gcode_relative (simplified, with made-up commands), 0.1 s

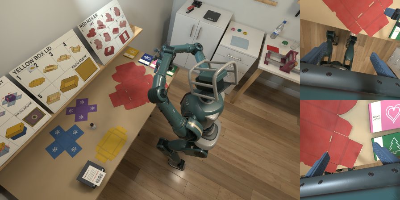R 468 -234 949, 21 -1 -98, 0 -100 1, 110. L 347 -64 1087, 0 0 -100, 0 -100 0, 110. Base. Camera 102 705 1957, 22 -51 -83, -88 -48 6

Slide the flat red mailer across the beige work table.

T1 G91 G1 X1.4 Y-1.1 Z-3.8 A-0.1 B0.0 C-1.5 S70.0
T2 G91 G1 X20.7 Y9.4 Z-10.9 A-0.1 B-2.1 C-0.5 S70.0
